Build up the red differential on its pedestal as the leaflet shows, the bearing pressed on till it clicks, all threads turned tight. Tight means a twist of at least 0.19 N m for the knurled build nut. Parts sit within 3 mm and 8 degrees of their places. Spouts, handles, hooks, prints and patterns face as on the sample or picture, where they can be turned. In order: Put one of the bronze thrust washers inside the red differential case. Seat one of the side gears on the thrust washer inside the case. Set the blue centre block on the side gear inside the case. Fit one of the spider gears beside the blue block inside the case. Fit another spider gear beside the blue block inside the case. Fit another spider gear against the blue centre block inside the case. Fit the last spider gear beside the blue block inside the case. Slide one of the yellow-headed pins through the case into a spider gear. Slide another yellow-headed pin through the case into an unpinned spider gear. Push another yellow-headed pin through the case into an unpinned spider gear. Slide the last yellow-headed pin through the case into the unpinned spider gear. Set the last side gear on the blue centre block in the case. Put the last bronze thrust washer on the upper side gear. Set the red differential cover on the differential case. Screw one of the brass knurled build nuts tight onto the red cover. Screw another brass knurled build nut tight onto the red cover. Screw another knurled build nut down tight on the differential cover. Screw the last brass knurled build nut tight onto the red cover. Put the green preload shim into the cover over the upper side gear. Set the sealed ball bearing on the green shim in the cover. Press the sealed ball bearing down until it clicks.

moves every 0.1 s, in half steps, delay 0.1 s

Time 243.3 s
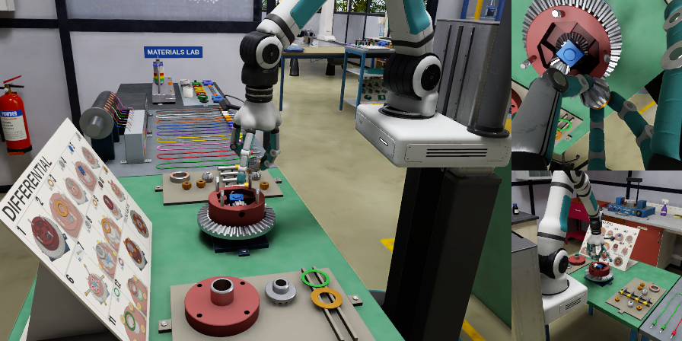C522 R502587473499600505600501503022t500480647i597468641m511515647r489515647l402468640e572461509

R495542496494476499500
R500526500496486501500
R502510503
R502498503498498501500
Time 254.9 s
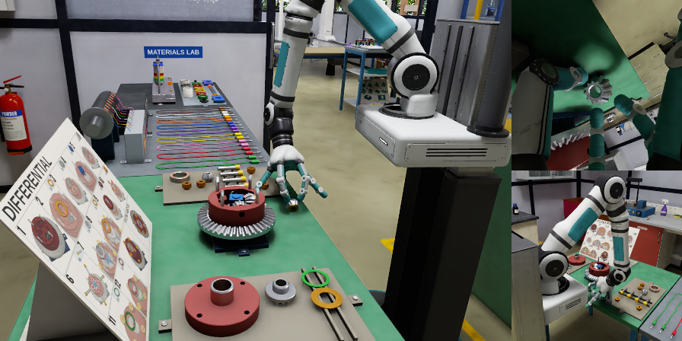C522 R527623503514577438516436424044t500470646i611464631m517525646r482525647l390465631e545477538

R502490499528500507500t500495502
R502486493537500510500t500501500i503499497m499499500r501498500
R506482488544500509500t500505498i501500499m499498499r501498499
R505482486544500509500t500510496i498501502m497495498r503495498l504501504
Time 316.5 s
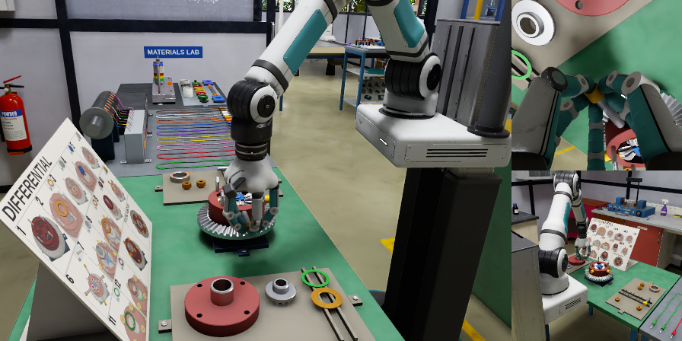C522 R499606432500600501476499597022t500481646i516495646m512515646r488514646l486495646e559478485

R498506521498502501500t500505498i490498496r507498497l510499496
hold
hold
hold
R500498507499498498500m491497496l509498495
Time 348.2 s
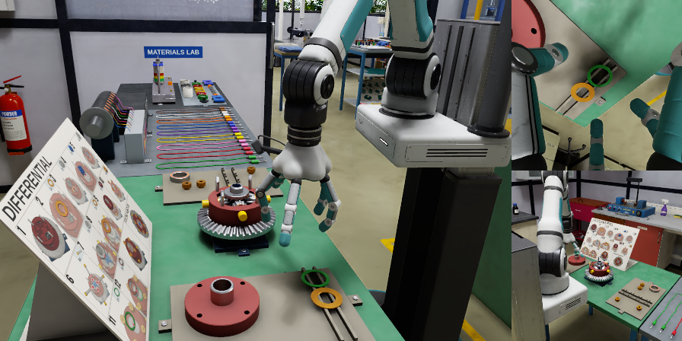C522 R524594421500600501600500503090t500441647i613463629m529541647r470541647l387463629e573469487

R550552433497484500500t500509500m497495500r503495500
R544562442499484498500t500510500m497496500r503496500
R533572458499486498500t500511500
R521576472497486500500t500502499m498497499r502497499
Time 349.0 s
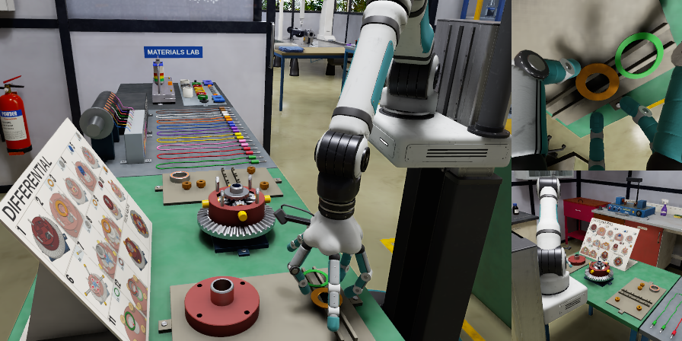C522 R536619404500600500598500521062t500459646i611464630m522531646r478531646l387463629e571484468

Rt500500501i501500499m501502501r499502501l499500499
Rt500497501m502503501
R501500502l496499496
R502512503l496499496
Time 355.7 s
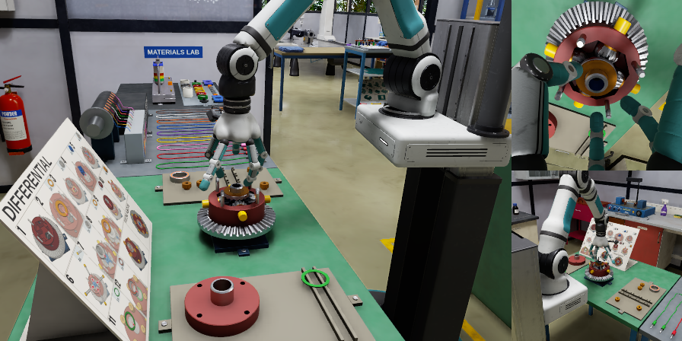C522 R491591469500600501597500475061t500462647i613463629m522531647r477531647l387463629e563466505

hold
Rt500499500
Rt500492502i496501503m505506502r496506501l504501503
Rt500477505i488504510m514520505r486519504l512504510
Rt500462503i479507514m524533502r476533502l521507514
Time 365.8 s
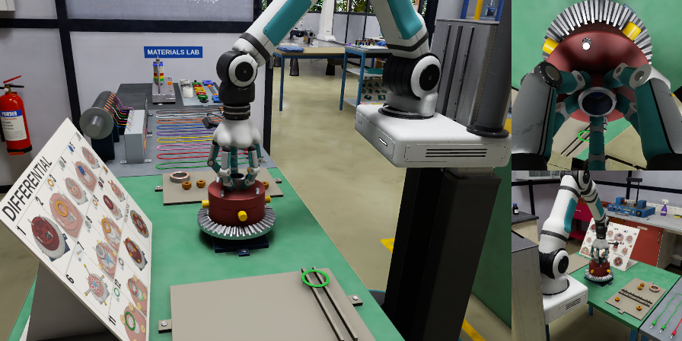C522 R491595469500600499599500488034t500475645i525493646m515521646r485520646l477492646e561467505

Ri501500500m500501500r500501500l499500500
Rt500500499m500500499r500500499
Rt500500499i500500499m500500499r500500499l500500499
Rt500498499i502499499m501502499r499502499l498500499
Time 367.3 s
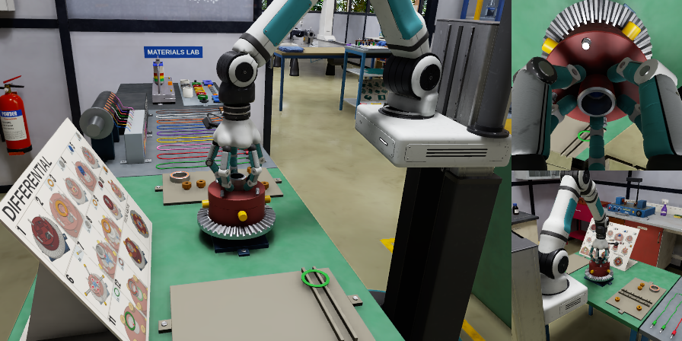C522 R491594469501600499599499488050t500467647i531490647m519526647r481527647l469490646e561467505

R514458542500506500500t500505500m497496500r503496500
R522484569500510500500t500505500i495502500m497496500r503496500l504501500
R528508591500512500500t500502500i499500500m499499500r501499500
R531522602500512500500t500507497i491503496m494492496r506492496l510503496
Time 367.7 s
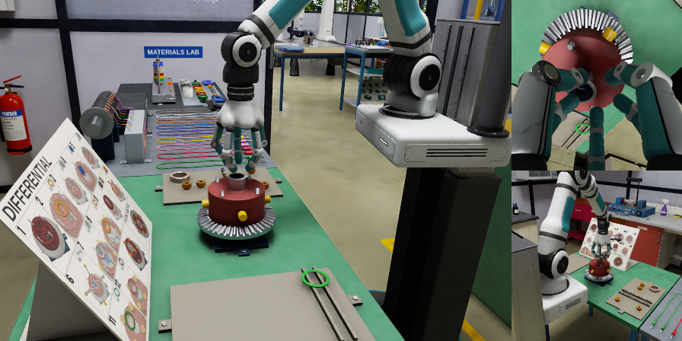C522 R494586477500600499599499483040t500472647i527491647m517523647r483523647l472491647e568462511

R531526602500510500500t500502500i498500500m499499500r501499500l501501500
R531526602502510499500t500501500i498501500m499499500r501498500l501501500
R531526602503512500500t500505498i492503497m495493497r505493497l507503497
R530532600501512502500t500499501i501500501m501501501r499501501l500500501
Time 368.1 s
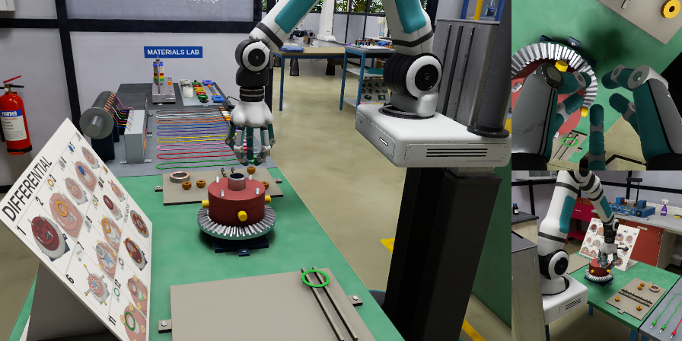C522 R500592498501600499597499475032t500476646i523492646m514520646r486519646l476492646e571459518

R530536597500510500500t500498501
R529544596500512500500
R526552588503512500500
R522562573503512500500
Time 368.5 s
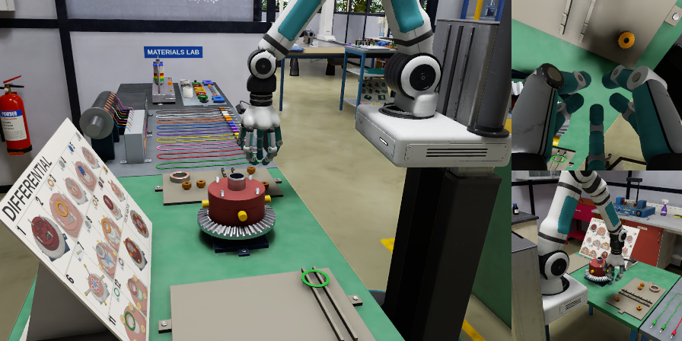C522 R506600519500600499594499467033t500475647i523493647m514520646r486520647l476493646e571459525

R519570556501512502500
R511562532501510502500
R505546514500506500500
R502524503
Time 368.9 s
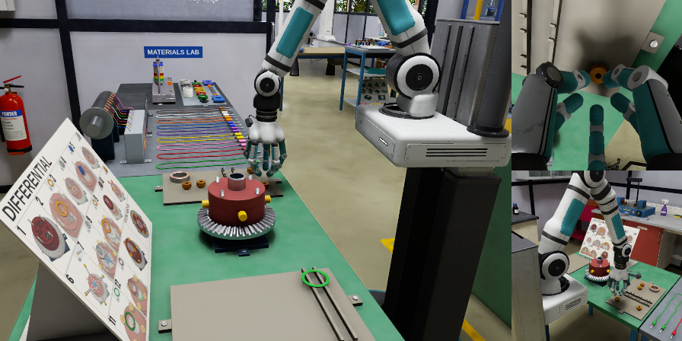C522 R510614531500600499591500459034t500475647i523493647m515520647r485520647l476492647e562464529

hold
R501498502501500502500
R501498502
hold
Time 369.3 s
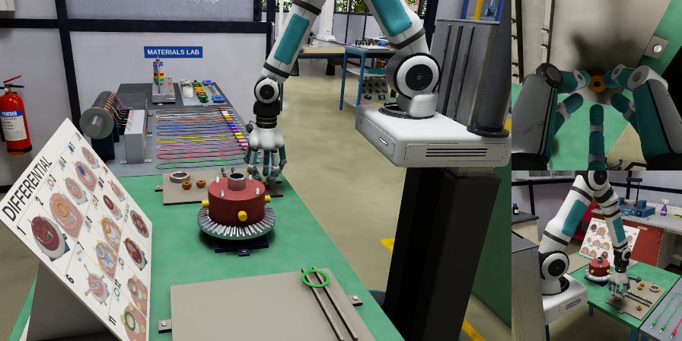C522 R510617531500600499591500458034t500475647i523493647m515520647r485520647l476492647e559465529

hold
hold
R501510502
R502522503
R502528503
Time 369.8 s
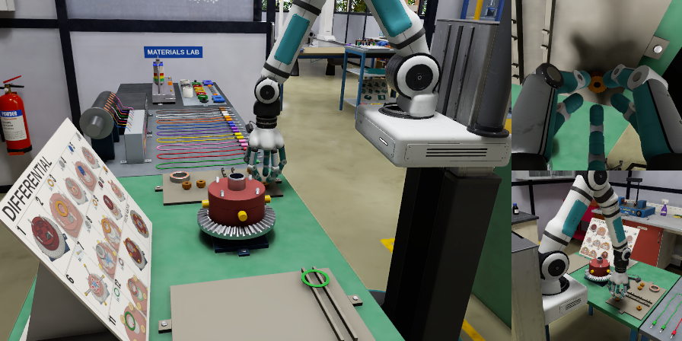C522 R510618531500600500591500458034t500475647i523493647m515520647r485520647l476492647e558466529

R501524502
hold
R501502502500500500500
hold
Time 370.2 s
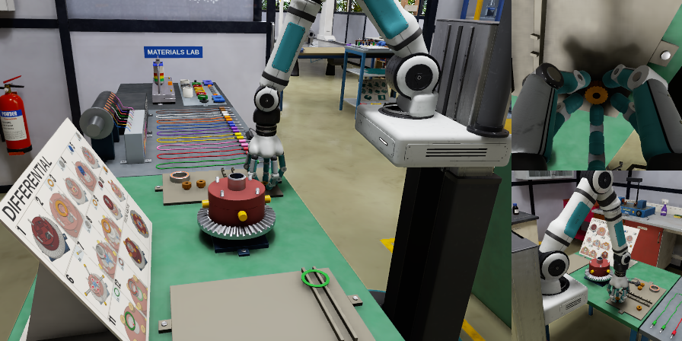C522 R510623531500600500591500458034t500475647i523493647m515520647r485520647l476492647e554469530

Rt500504500i496501500m498497500r502497500l503501500
Rt500505500i495502500m497496500r503496500l505501500
Rt500505500i494502500m497496500r503495500
Rt500505500i494502500m497496500r504495500l505502500
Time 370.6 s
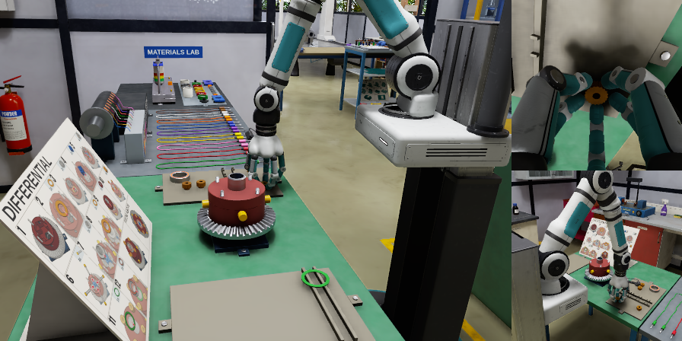C522 R510623531500600500591500458028t500479647i520494647m513518647r487518647l479493647e554469530

Rt500501499i498500499m499499499r501499499l501501499
Rt500503498i494502497m497496497r504495497l506502497
Rt500506497i490503494m494492495r506492494l509503495
Rt500506497i491503495m495493496
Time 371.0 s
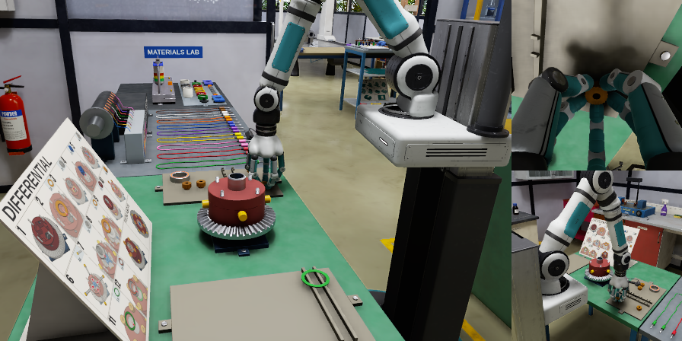C522 R510623531500600500591500458023t500481646i518494647m512516646r488516647l481494646e554469530

R501494502
R501488502r505493496
R503474500
R503458500500496500500l508502496
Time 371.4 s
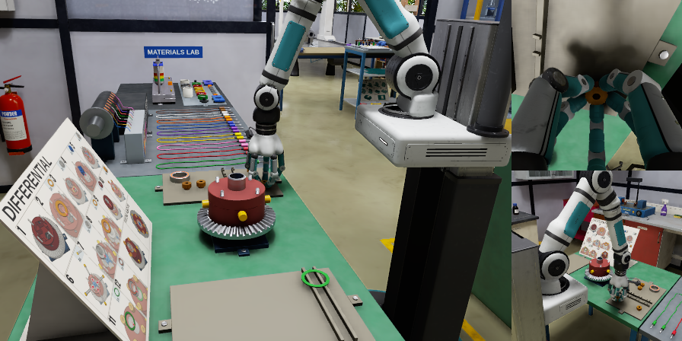C522 R510622531500600500591500458022t500481646i518494646m511515646r489516646l481494646e554468530

R498444484500488500500
R491438454500478500500
R486436428500470500500
R482440413500468500500
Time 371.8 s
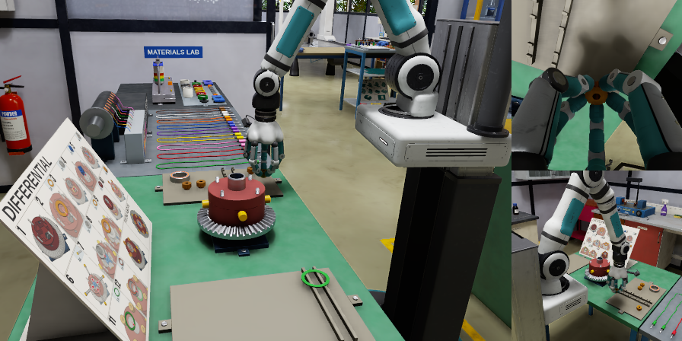C522 R508610525500600500595500469022t500481646i518494646m511515646r489516646l481494646e563463527

R482444409500468500500
R483446408499468498500
R482444406497468500500
R480444407497470500500
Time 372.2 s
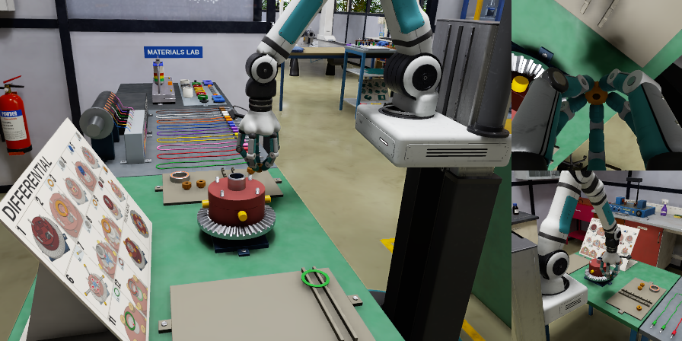C522 R504598505500600501600500492022t500481646i518494646m511515646r489516646l481494646e570460520

R483448410500470500500
R482456413500468500500
R486472428497470500500
R492496453497476500500
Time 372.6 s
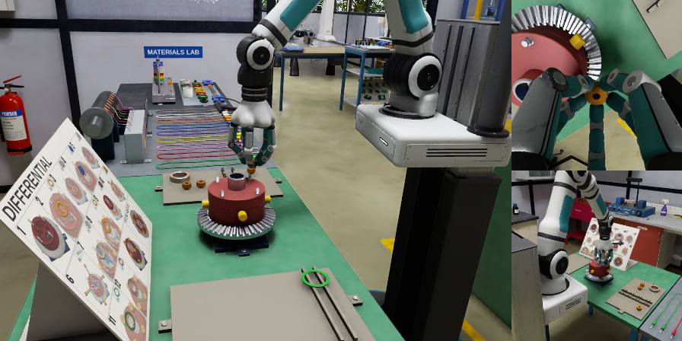C522 R500588486500600501599500516022t500481646i518494646m511515646r489516646l481494646e572459515

R496508478498484501500
R500506493
hold
hold
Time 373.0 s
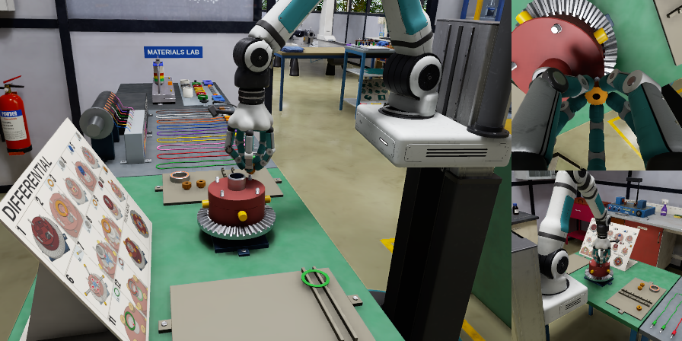C522 R499589481500600500597500525022t500481646i518494646m511515646r489516646l481494646e570461512

hold
R502504503499500498500i492504496m496494497r504492496
R502510503
R501510504
R500506503
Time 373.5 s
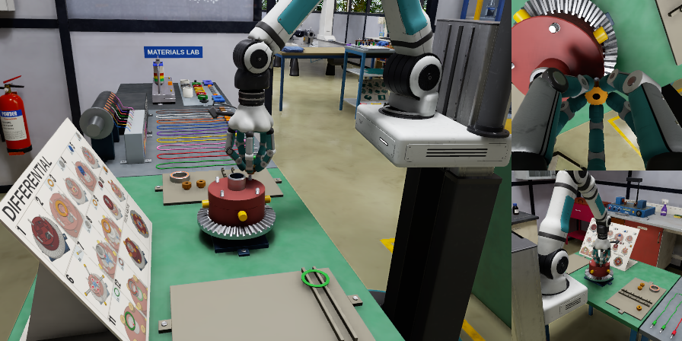C522 R499590481501600500597500525022t500481646i518494646m511516646r488515646l481493646e569461512

R501504502
R504506502
R502508503
R502506503500508500500
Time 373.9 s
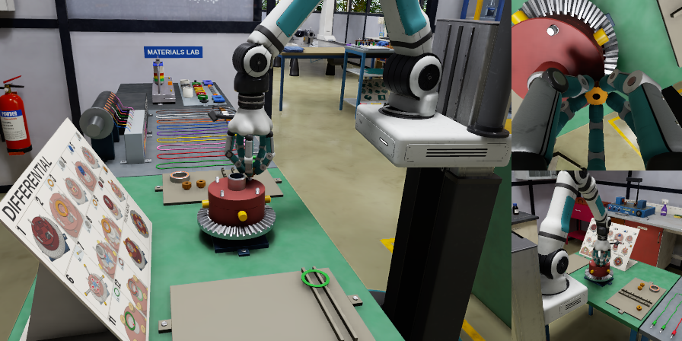C522 R499592481501600500597500525022t500481646i518495646m511516646r488515646l481493646e568462511

R501504502500544500500
R503500500500582500500
R501500502500600500500
R501500502500606500500
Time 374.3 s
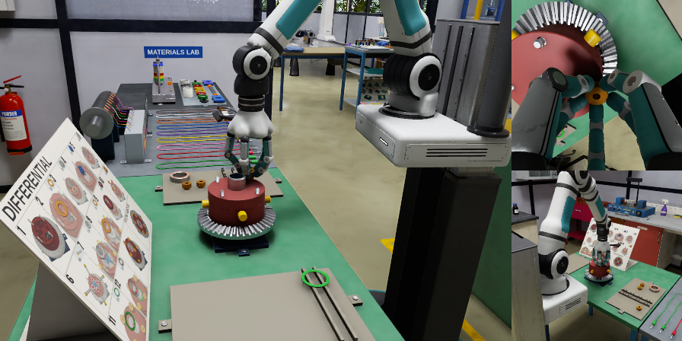C522 R499593481500600500600500495022t500481646i518494647m511515646r488515646l481495646e568462511

R501502502502608499500i491504495r504493496l508498497
R501502502502606499500
R501500502502606499500
R501500502500606500500
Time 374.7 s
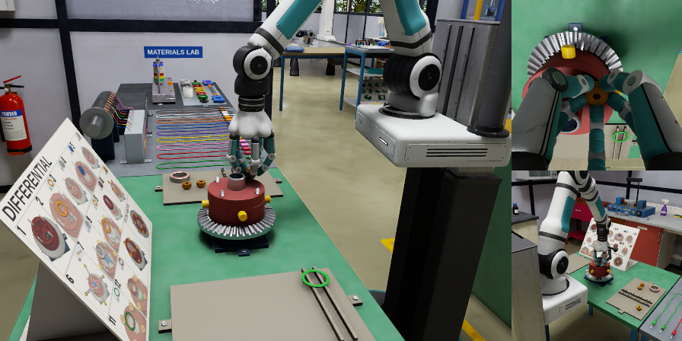C522 R499593481500600500568500427022t500481646i518494647m512515646r489515646l482494646e568462511

R501500502500606500500
R501500502500606500500
R501500502502606499500i491505495r501492497l508502496
R502502503502606499500
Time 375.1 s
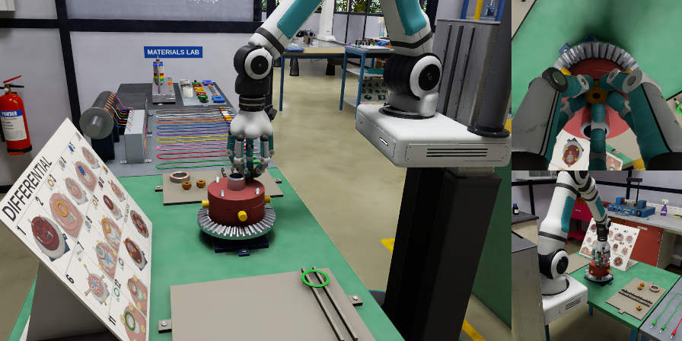C522 R499593481500600499498499400022t500481646i518493647m512515646r491516646l481494646e568462511

R501500502502606499500
R502500503500606500500
R502500503500606500500
R502500503500606500500
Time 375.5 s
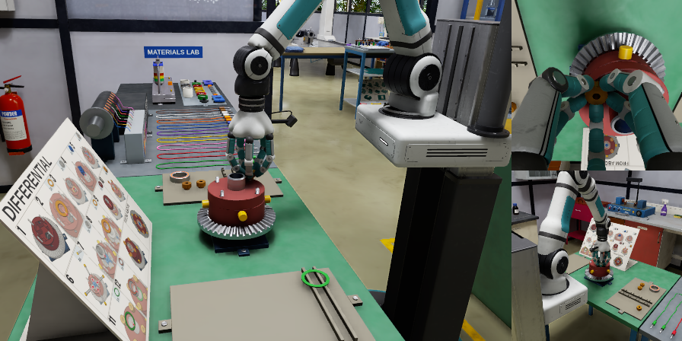C522 R499593481500600500428500430022t500481646i518494646m511515646r488515646l481494646e568462511

R500500503499606498500r504492496l509501496
R500502503499608498500m493499497r504492495
R502502503502608499500
R502500503502606499500
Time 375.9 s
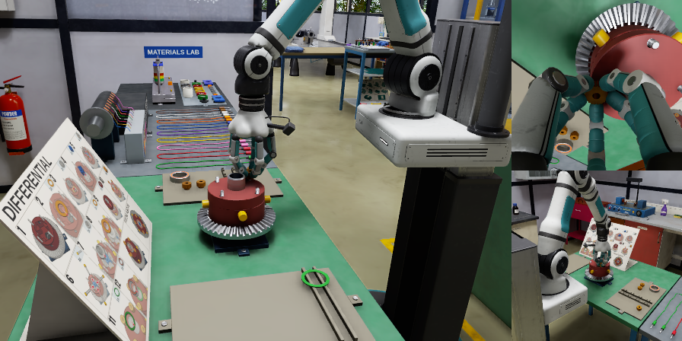C522 R499593481500600499400500501022t500481646i518494646m512515646r488515646l481493646e568462511

R502500503502606499500
R502498503500606500500i491503495m495495497r504493496
R502498503500606500500
R502500503499606498500i493507496
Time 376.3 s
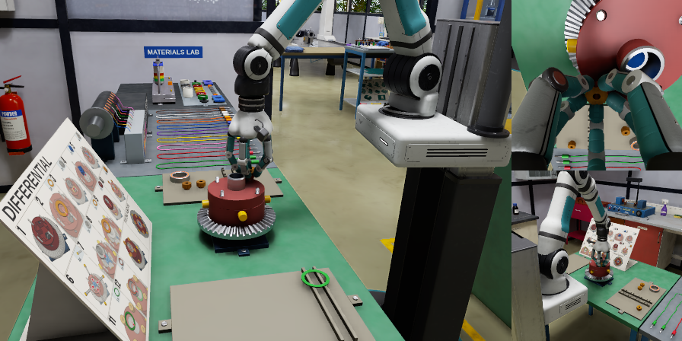C522 R499593481500600500429500570022t500481646i516493646m512516646r489516646l482493646e568462511

R502502503500608497500
R502500503503608498500
R502498503502606499500
R502500503500606500500i491504495l508503496
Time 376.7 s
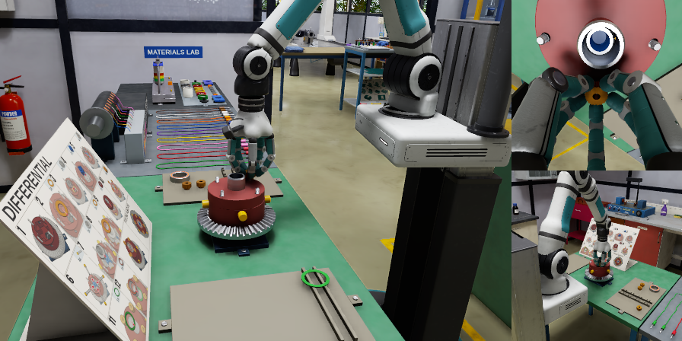C522 R499594481500600500499500600022t500481646i518495647m511516646r488515646l482493646e568462511

R502500503500606500500
R502498503500606500500
R504498502500592500500
R504500502500554500500
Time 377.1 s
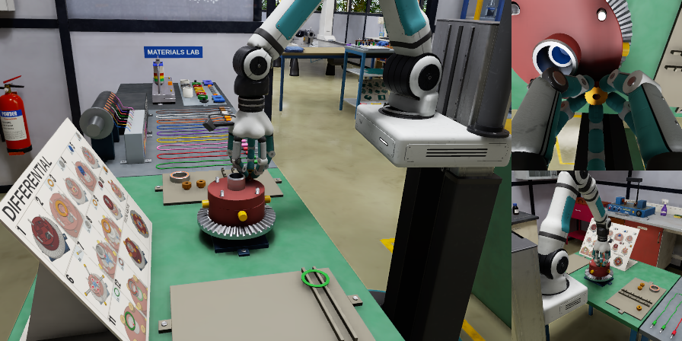C522 R499594481500600499569500572022t500481646i517495646m511516646r488515646l481493646e568462511

hold
hold
R503494500500500500500t500504498i492503496m497495497r505494497
R503490500t500502499i496501498m498498499r502497499l504501498
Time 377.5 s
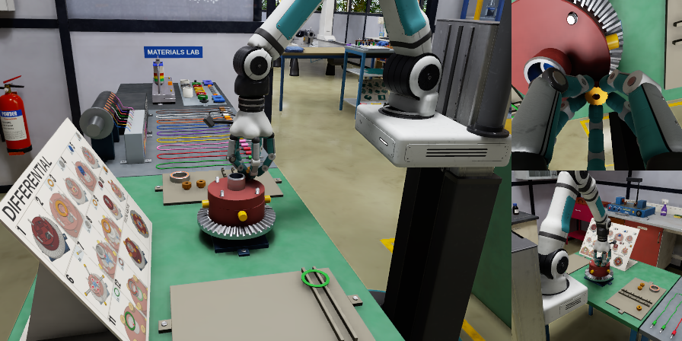C522 R499594481500600499584500554022t500481646i517495646m511516646r488515646l481493646e568462511

R501486502t500500499i500501500m499500500r499500500l499500500
R501482502500492500500t500499500i501500500m500501500
R501482502500456500500r499501500
R502488503500416500500i501499500r500501500l499500500
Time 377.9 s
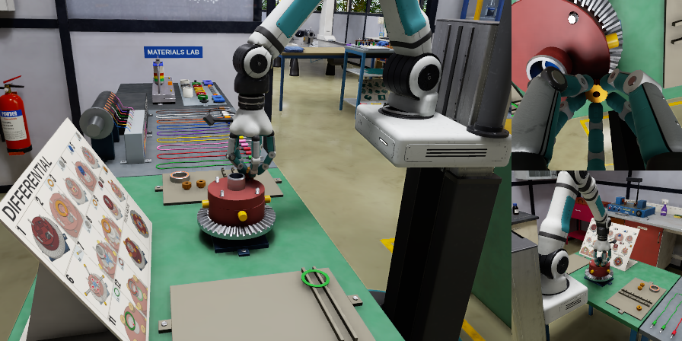C522 R499592481500600500584500555024t500480646i519495647m511516646r487516646l480493646e569461511

R501494502500398500500t500499501i502499500m501501500r500502500
R501496502500396500500i500499500r501501500l500501500
R501498502498394501500t500502500i497501500m499497500r503498500l503502500
R501498502498394501500t500504498i494502497m497496498r504496498l505502498
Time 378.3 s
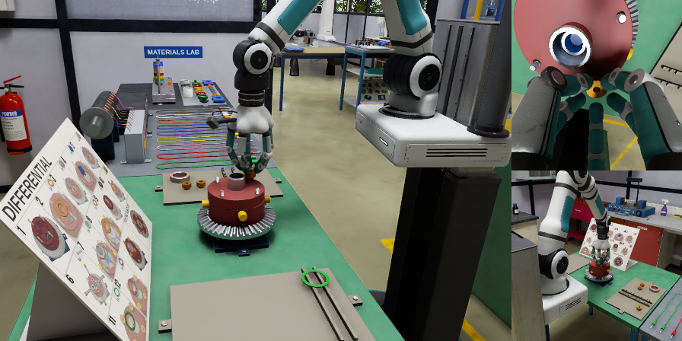C522 R499590481500600500531500595026t500479647i520494647m512517646r487517646l480493646e569461512

R501498502500394500500t500501500i499500500m500500501r500499500l501500500
R501500502500394500500t500502500i499500500m499499500r501499500l502500500
R502500503500394500500t500507497i490503495m494491495r506491495l511503495
R502498503500394500500t500500501i500500501m499499501r500500501l500500501
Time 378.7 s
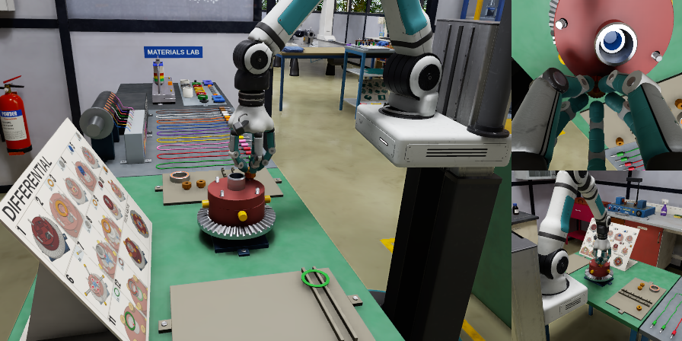C522 R499591481500600500455500589021t500482646i517495646m511515646r489515646l483494646e569461512

R501498502500394500500t500503498i494502497m496495497r504495497l506502497
R501498502499394498500t500497502i505499503m503503503r498504503l496499503
R501498502499394498500
R502498503498396501500l496499502
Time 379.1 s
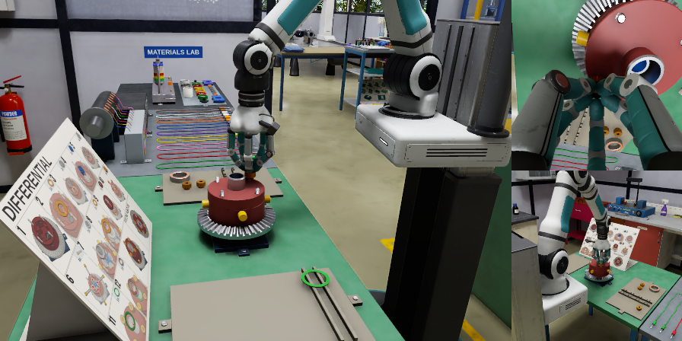C522 R499591481500600500405500532012t500485645i512496644m508511645r492511645l488496644e569461512

R502498503498396501500
R501498502500394500500m500501500r499500500
R501500502500394500500
R501500502500394500500
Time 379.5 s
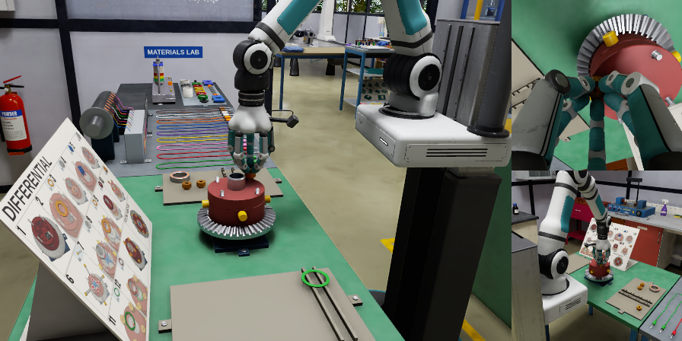C522 R499591481500600500410500457018t500483646i516495647m510513647r490514647l484495646e569461512

R502498503500394500500
R501498502498394501500
R501498502498394501500
R502498503500394500500
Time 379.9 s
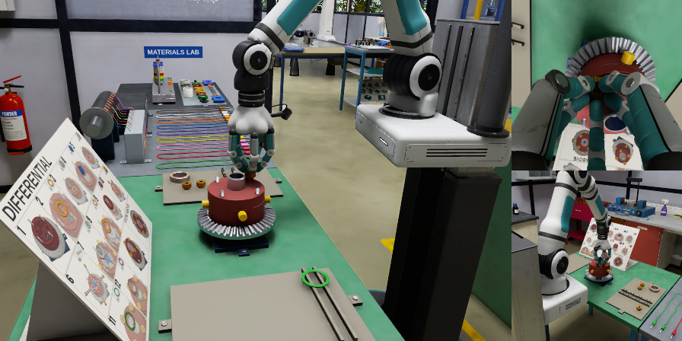C522 R499591481501600500457500410018t500483647i516495647m510514647r490514647l484495647e569461512

R504498502500394500500
R503498500500394500500
R501498502498394501500
R501498502498396501500
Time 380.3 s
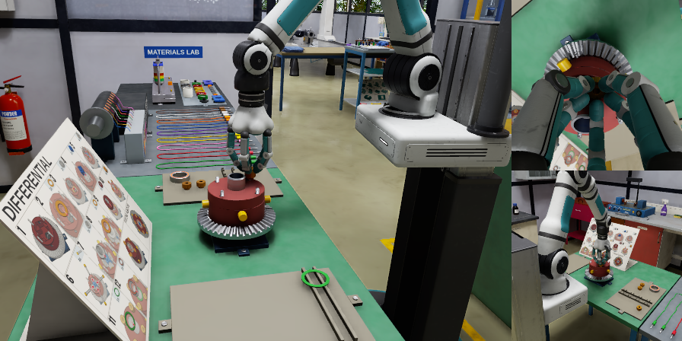C522 R499591481501600500542500409018t500483647i516495647m510514647r490514647l484495647e569461512

R502498503500396500500
R502498503500394500500
R501498502498394501500
R501498502498394501500
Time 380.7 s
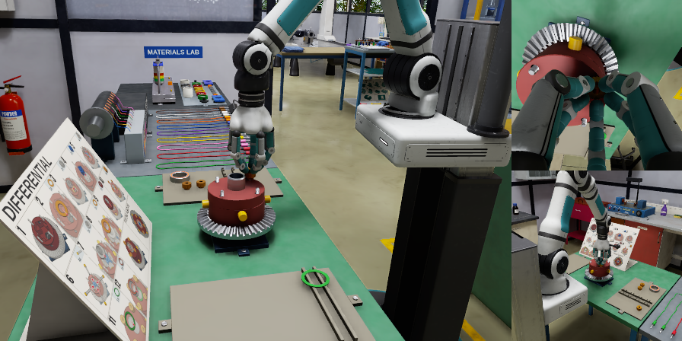C522 R499591481501600500593499464018t500483647i516495647m510514647r490514647l484495647e569461512

R502500503500406500500
R502508503500446500500
R501512502500496500500
R501508502500550500500
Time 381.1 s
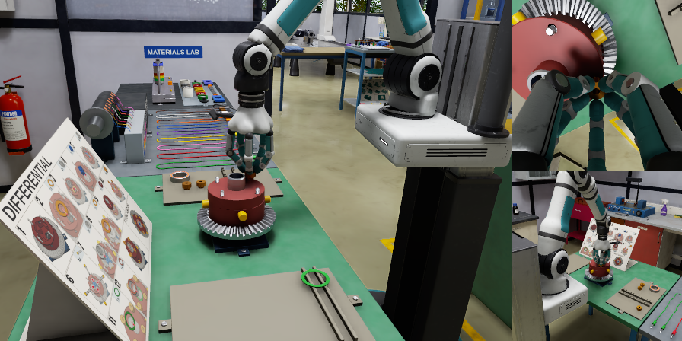C522 R499592481501600500597500525018t500483646i516495647m510514647r490514647l484495646e569461511

R501508502500588500500
R502508503500604500500
R502508503500608500500i500499500l499499501
R502508503500610500500
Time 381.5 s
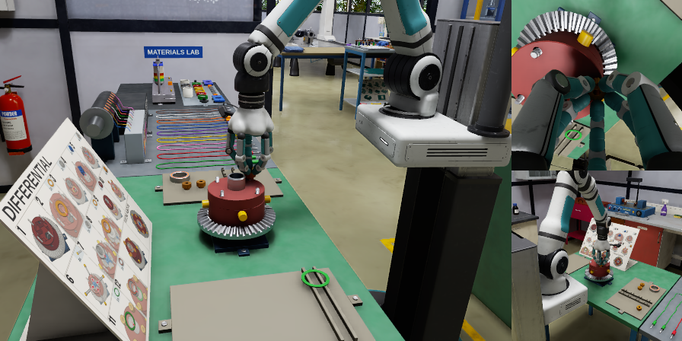C522 R499592481500600500597500474018t500483646i516495647m510514647r491514646l484495646e569461511

R502508503502610499500
R502508503502608499500r498500501
R502508503502608499500
R502508503500608500500t500500501l498499502
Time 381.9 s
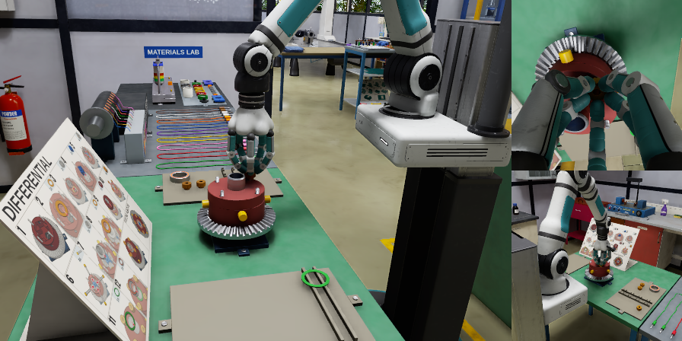C522 R499592481500600500550500414018t500483646i516495647m511514647r491514646l484495646e569462511

R502508503500608500500l498498502
R502508503499608498500m499501500
R502508503500608497500
R502508503502610499500r497500501
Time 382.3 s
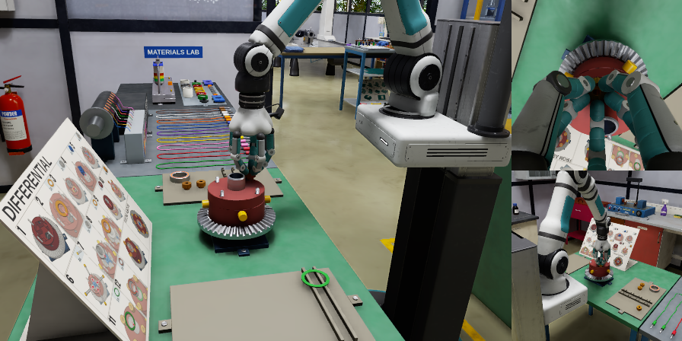C522 R499592481500600499476499403018t500483647i516494647m511514647r491514646l484495646e569461511

R502508503500610500500
R502508503500608500500m499501500l497498501
R502508503499608498500r498501501
R502508503499608498500t500499500
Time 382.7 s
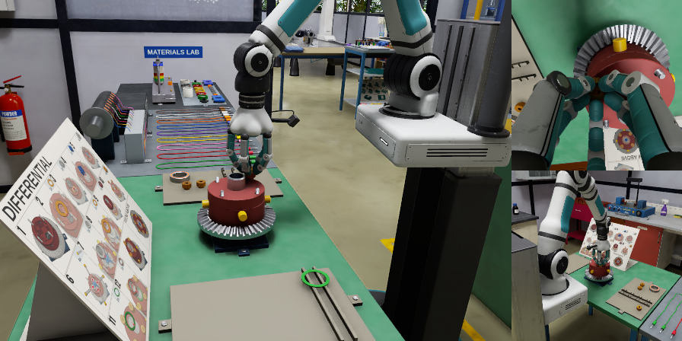C522 R499592481500600500415500448019t500483647i517494647m510514647r489513647l484495646e569462511

R502506503500608500500
R502506503500608500500r500501501
R502506503500610500500t500500499l497499502
R502506503500610500500i500501500
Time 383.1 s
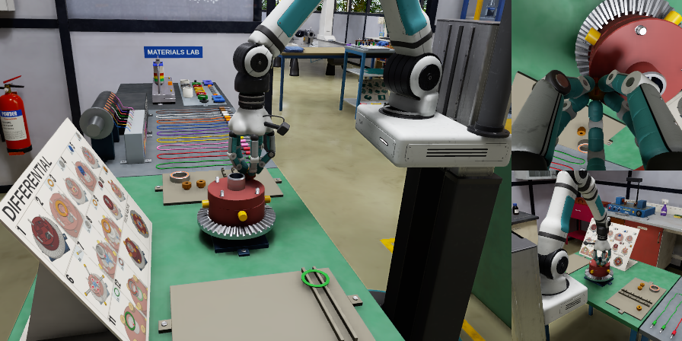C522 R499592481500600500403500522019t500483647i516494647m510514646r488514647l483494646e569462511

R502506503500608500500r501501500l498499502
R502506503499608498500
R502506503499608498500
R502506503500608500500t500500501m499501501
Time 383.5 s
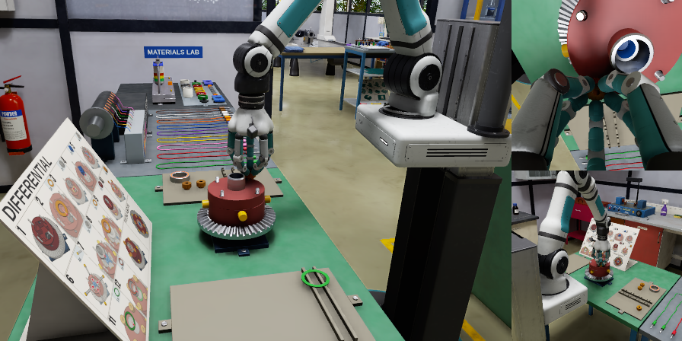C522 R499592481500600500446500584019t500483646i516495646m510514646r489514647l482494648e568462511

R504506502500608500500r501500500l501500500
R504506502500610500500r502500499l501500499
R502506503502610499500l502500499
R502506503502608499500
